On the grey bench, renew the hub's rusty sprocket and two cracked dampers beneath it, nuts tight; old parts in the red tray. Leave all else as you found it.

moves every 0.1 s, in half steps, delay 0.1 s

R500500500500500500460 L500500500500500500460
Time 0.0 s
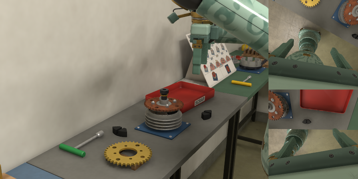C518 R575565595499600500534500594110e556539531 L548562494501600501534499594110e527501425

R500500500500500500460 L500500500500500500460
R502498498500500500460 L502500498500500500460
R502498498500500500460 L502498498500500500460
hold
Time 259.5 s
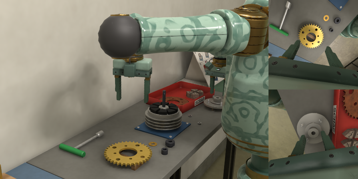C518 R590621608499600500417499556045e656546633 L497589501500600502598500478075e492527431

L473488445498476500500
L483492467500482500500
L492498485
L499500496
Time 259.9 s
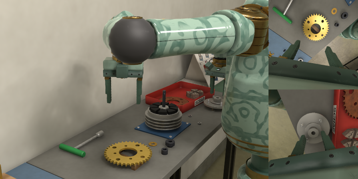C518 R590621608499600500417499556045e656546633 L492587491500600502600500492075e498527418

L500500500498498500500
hold
hold
hold
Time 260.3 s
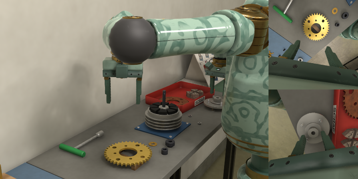C518 R590621608499600500417499556045e656546633 L492587491500600501600500493075e498527418

R500508498498498500500
R498516500
R500528500
R500534500
R502526498
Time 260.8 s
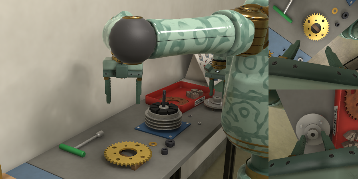C518 R590625608499600499417500556045e655548633 L492587491500600501600500493075e498527418

R500514498
hold
R500500500500500500460
R502500500500500500460
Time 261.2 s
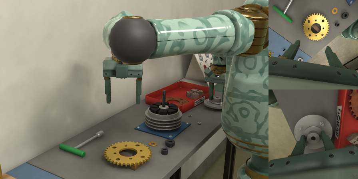C518 R590629608499600499417500556045e655550632 L492587491500600501600500493075e498527418

R502500500502500500460
hold
hold
hold
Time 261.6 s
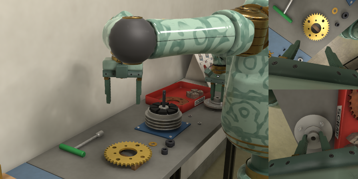C518 R590629608499600500417500556033e655550632 L492587491500600501600500493075e498527418

R500480500
R496458497
R471438477
R445428454
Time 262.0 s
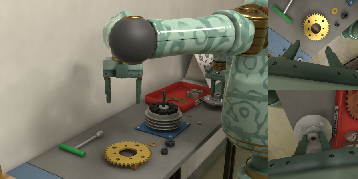C518 R589623608500600500417500556033e655548633 L492587491500600501600500493075e498527418

R423428439
R414432429
R411438424e366506504 L500500498
R409440424e359492495
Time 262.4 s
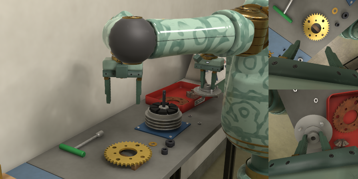C518 R573609594500600500417500556033e637552635 L492587491500600501600500493075e498527418

R409444426e361482485
R409446424
R407446424
R408448422498500502500
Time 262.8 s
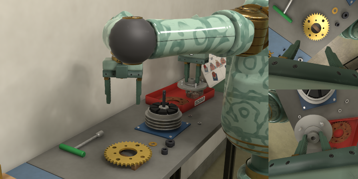C518 R554597579500600501417500556033e607549632 L492587491500600501600500493075e498527418

R408452422
R408458422e398474432
R414470429e414486431
R427486439
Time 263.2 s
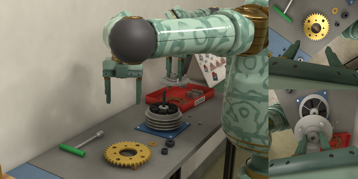C518 R534588562500600500417500556033e582541620 L492587491500600501600500493075e498527418

R457508465
R486522488
R500524500
R504516503
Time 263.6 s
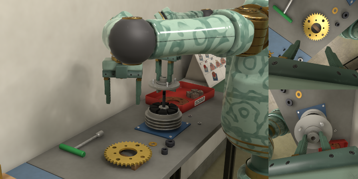C518 R526591556500600500417500556033e573542611 L492587491500600501600500493075e498527418

hold
hold
R500498500
hold
hold
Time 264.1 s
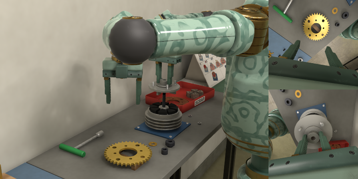C518 R526592556499600500417500556033e574544611 L492587491500600501600500493075e498527418

R502500500500498500500
R502504500
R502508500
R502508500
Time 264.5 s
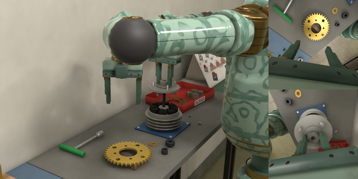C518 R526593556500600500416500555033e574545611 L492587491500600501600500493075e498527418

R502508500
R502508500
R500508500
R500508498
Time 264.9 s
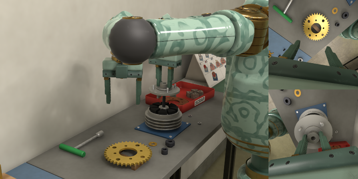C518 R527595556500600500416500555033e574546611 L492587491500600501600500493075e498527418

R500508498
R500508500
R500508500
R502508500
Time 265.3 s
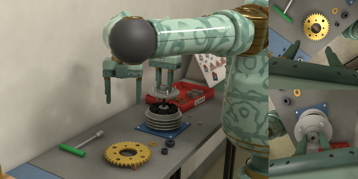C518 R527598556500600500416500555033e575548611 L492587491500600501600500493075e498527418

R502508500
R500508500
R500508498
R500508498
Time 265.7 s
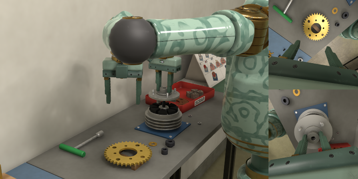C518 R527600556500600500416500555033e575550611 L492587491500600501600500493075e498527418

R500508500
R500508500
R500508500
R500508498
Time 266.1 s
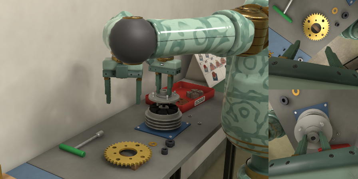C518 R527603556500600500416500555033e575551610 L492587491500600501600500493075e498527418

R500508498
R500508500
R500508500
R500508500e505516497
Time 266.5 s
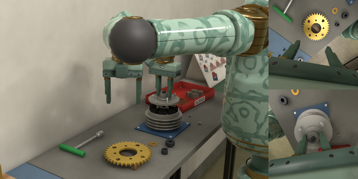C518 R527605556500600500416500555033e576553610 L492587491500600501600500493075e498527418

R500508500e505516497
R500508498e503510496
R500508498e502506498
R500508498e502506498
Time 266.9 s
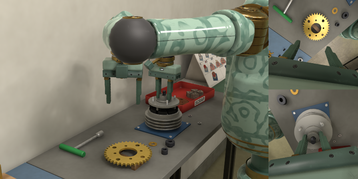C518 R527607556500600500416500555033e577556609 L492587491500600501600500493075e498527418

R500508500e502508498
R500508500e502506498
R500508500e502506498
R500508498500500500500e500506498
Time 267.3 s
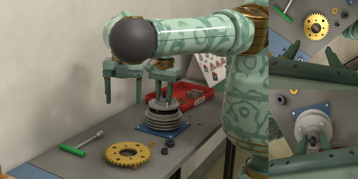C518 R527610556500600499416500555033e577557609 L492587491500600501600500493075e498527418

R500510498e500508498
R500508498e502506498
R500498500
hold
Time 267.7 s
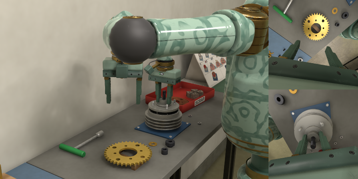C518 R527611556500600500416500555033e577559608 L492587491500600501600500493075e498527418

hold
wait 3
R500498498500500500512
hold
L500500500500500500484
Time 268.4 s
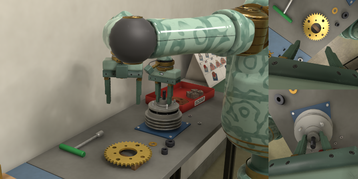C518 R526611556500600499416500555046e577559608 L492587491500600501600500493075e498527418

R502486500 L512518500500510500500
R502466500 L531546499500526500500
R500450500 L545576495500536500500
R500446500 L556598495500538500500
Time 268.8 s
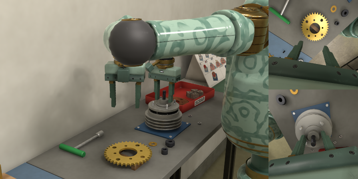C518 R527608556500600499416500555045e577556609 L494592491500600501599500484059e498529418

R500444500 L553606497500540500500
R500446502 L543600499502540500500
R515450521500504500500 L529582499502530500500
R540456549500514500500e537466549 L512556498
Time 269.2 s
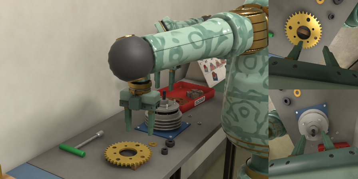C518 R526596556499600500416500555045e575547611 L505613490501600501590500456059e497538420

R562464575500520500500e565474570 L502532500
R576476590500520498500e587482575 L500518500
R580486594500520498500 L502510500
R580490594500520498500
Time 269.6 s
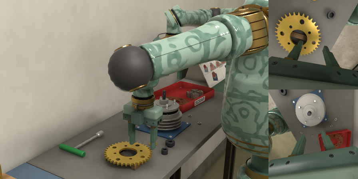C518 R538589570499600500423500564045e587541624 L506622490501600501587500451059e497542422

R581492597500522498500
R581494597500522498500
R582496595500520498500
R582498595500520498500
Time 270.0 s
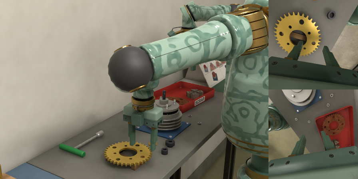C518 R552587587499600499433500574045e611538635 L506622490501600501587500451059e497542422

R575498587502522498500
R564500578502522498500
R549500559502520498500
R536500542500520498500
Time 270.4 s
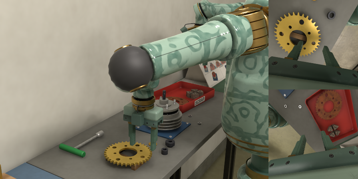C518 R570586608499600500446500584045e636536638 L506622490501600501587500451059e497542422

R520500526500516500500
R508500512
hold
hold
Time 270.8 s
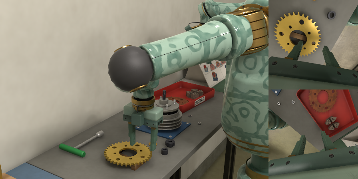C518 R575586614499600500456500590045e644535637 L506622490501600501587500451059e497542422

L498506500
L498516500
L500534500
L500544500
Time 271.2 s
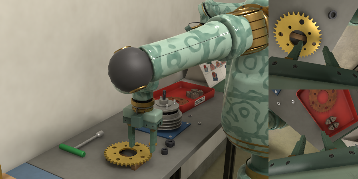C518 R575586614499600500456500590045e644535638 L506625490501600501587500452059e497543422

L500534500
L502518500
hold
L500500498500500500460
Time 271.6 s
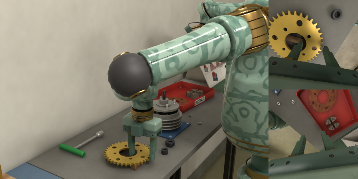C518 R575586614499600500456500590045e644535638 L506631490501600501587500451059e497546424

L500500498500500500460
L500500500500500500460
L500500500500500500490
L500500500500500500490
L500500500500500500490
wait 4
L500470500
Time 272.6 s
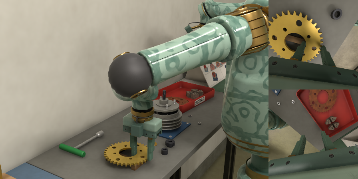C518 R575586614499600500456500590045e644535638 L506631490501600501587500451044e497546424

L503440505
L515422533e485470520
L532418562e468474556
L544420586e459478586
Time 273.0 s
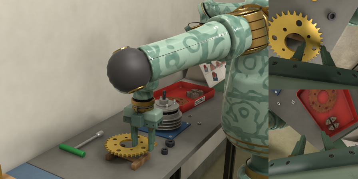C518 R574586614499600500456500590045e644535638 L507622492501600501588499452044e496543425

L550426600e459476611
L554434604e465472626
L556436605e476466632
L556440605e488462632
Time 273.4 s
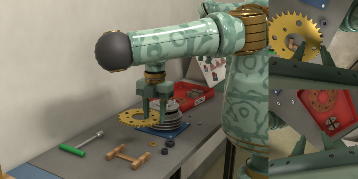C518 R574586614499600500456500590045e644535638 L518607512502600500588499452044e488537447

L556442605e501462628
L558446605e512460624
L558450605e524462622
L553466598e531474607
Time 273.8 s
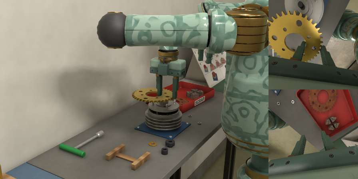C518 R574586614499600500456500590045e644535638 L530596534502600500587498451044e488530475

Re500506500 L545484584e532490586
L526506549e520506550
L510522516e507516517
L498522500e500516500
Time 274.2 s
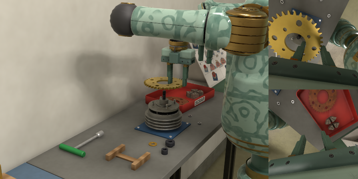C518 R575587614499600500456500590045e644536637 L539592550502600500587498451044e494527494

L496512497e498510498
L498504498e498504498
Le500498500
L500496500502500502500
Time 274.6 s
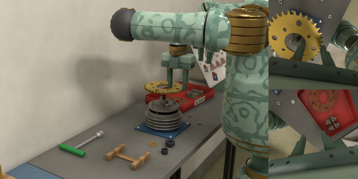C518 R574587614499600500456500590045e644536637 L539596550502600500587498451044e494530494

hold
L500498498
L500504500502502502500
L500512500503502505500
L500520500
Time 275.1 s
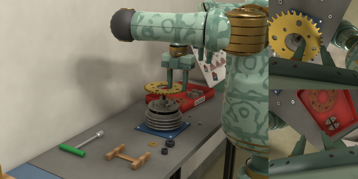C518 R574587614499600500456500590045e644536637 L539597550502600501587499451044e494531494

L500524498
L500526500
L498526500
L500520498
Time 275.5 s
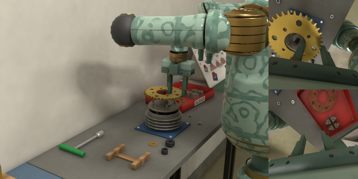C518 R574587614499600500456500590045e644536638 L539603551501600502587500450044e494535494

L500508498
L502500500
hold
L500496500
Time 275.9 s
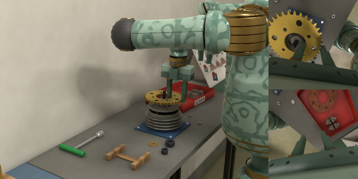C518 R574587614499600500456500590045e644536638 L539606551501600501587500451044e494537494

hold
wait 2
L500498500
L502502500500500500500
L502504498
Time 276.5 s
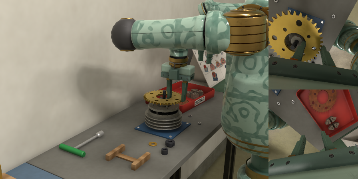C518 R574587614499600500456500590045e644536638 L539606551501600501587500450044e494537494

L500504498
L500506500
L500506500
L500506500
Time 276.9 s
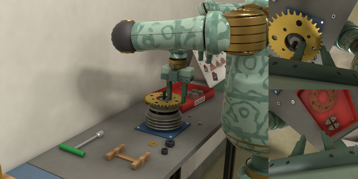C518 R574587614499600500456500590045e644536638 L539608551502600501587499450044e494539494

L500506498
L500506498
L500506500
L500506500
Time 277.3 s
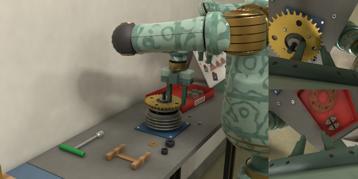C518 R574587614499600500456500590045e644536638 L539610551502600501587499450044e495541494

L500506498
L500504498
L500496498
hold
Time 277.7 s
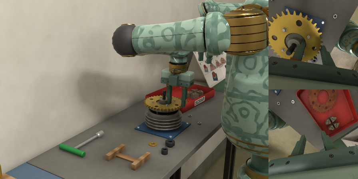C518 R575586614499600500456500590045e644536637 L539612551501600502587500450044e495541494

L500496500
hold
hold
hold
L502498500500500500510
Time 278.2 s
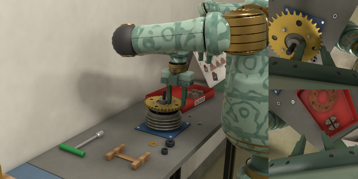C518 R575587614499600500456500590045e644536638 L539612550501600501587499451044e495541494

L502498500500500500505
L496500501
L498498500
L500478498
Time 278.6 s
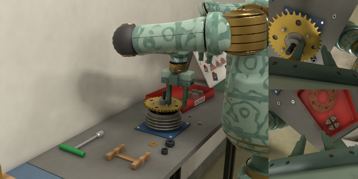C518 R575586614499600500456500590045e644536637 L540612551502600501587499451049e495541494

L500456498
L500446500
R496502497500498500478 L500446500
R475514490500490500500 L500446500
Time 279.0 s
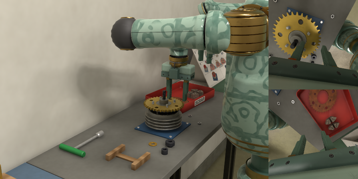C518 R575586614499600500456500590045e644536638 L540604550501600501587499451049e494536494

R451530480500482500500 L497446493500498500500
R428544470500478500500 L475452467500488500500
R413552463500476500500 L450458437498478500500
R408556458500476502500 L433470414498474500500e465478391
